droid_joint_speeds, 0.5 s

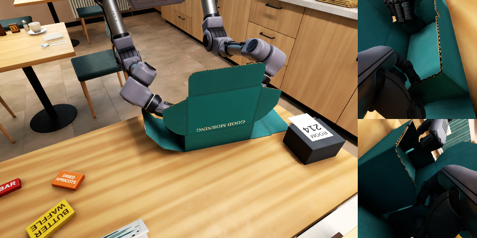R joints 21 -5 89 40 -73 -81, 611 -108 40, 46 14 -88, 22 94 26, 1, tips 8 32 109, 21 44 106, 5 51 68, -12 43 56, -28 40 51. L joints 33 -5 75 32 -90 -69, 604 120 37, 11 -3 -99, -26 96 -5, 0, tips 15 -36 108, 21 -49 108, 5 -45 62, -12 -43 56, -28 -40 51. Torso joints 438. Base. Camera 1101 -300 567, -71 25 -66, 36 93 -4

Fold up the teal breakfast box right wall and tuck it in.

[0.00, 0.01, 0.00, 0.00, 0.00, 0.00, 1.00, 0.000, 0.000, 0.000, 0.000, 0.000, 0.000, 0.000, 0.001, 0.002, 0.000, 0.000, 0.000, 0.000, 0.000, 0.000, 0.25, 0.07, -0.45, 0.20, -0.11, 0.16, 1.00, -0.006, -0.002, -0.002, 0.000, -0.002, 0.001, 0.000, 0.000, 0.000, 0.000, 0.000, 0.000, 0.000, 0.000, 0.000, 0.000, 0.000, 0.000, 0.000]
